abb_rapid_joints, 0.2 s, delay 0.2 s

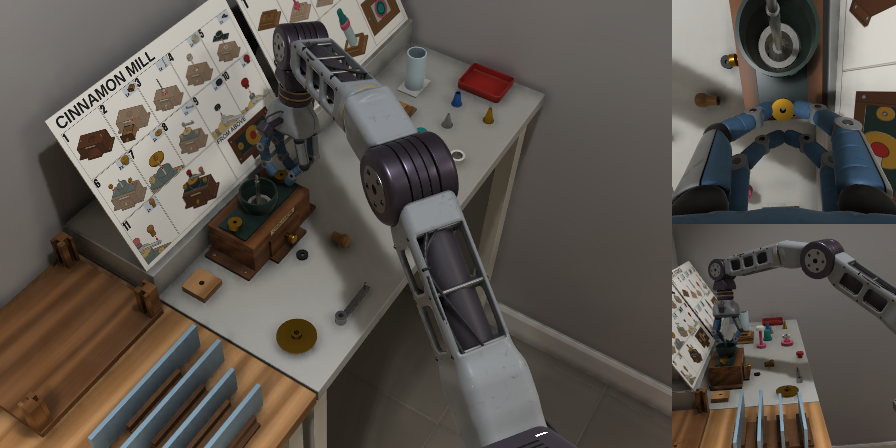R joints 32 50 52 10 84 -32, 926 -334 91, 0 21 -98, 100 -4 -1, 19, tips 18 -18 146, 18 17 146, -18 6 142, -18 -6 142. Torso joints 314. Camera 251 534 1194, 36 -55 -75, -83 -55 1
MoveAbsJ [32.2,50.0,52.2,10.5,84.4,-31.6], vmax, fine, tool0;
g_MoveTo 18.9;
Set_thumb [17.7,-18.1,146.3];
Set_index [18.4,16.9,146.0];
Set_middle [-18.4,5.9,142.5];
Set_ring [-18.4,-5.9,142.5];
Set_torso [314.4];

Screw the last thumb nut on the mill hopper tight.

MoveAbsJ [32.5,39.3,72.3,12.1,64.8,17.7], vmax, fine, tool0;
g_MoveTo 4.0;
Set_thumb [18.3,-3.8,140.7];
Set_index [18.4,-1.6,138.5];
Set_middle [-18.4,-2.6,138.0];
Set_ring [-18.4,1.7,138.8];
